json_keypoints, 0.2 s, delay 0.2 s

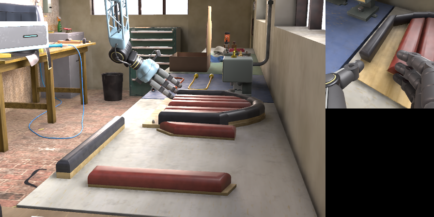R 320 872 75, 62 48 -61, 61 -79 0, 69, tips 0 -47 176, 30 45 178, 0 45 178, -30 44 178. Camera 1007 -845 394, -38 90 -22, 92 39 0
{"arm": {"points": [245.3, 813.4, 148.4, 292.8, 906.8, 74.8, 347.5, 836.4, 74.9], "thumb": [0.0, -47.4, 175.6], "index": [30.3, 45.0, 177.6], "middle": [0.0, 45.1, 177.6], "ring": [-30.3, 44.2, 177.8]}}

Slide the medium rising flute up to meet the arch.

{"arm": {"points": [247.3, 813.6, 148.9, 294.4, 907.4, 75.4, 349.8, 836.5, 75.4], "thumb": [0.0, -47.7, 175.6], "index": [30.3, 45.9, 177.6], "middle": [0.0, 46.0, 177.6], "ring": [-30.3, 45.0, 177.8]}}
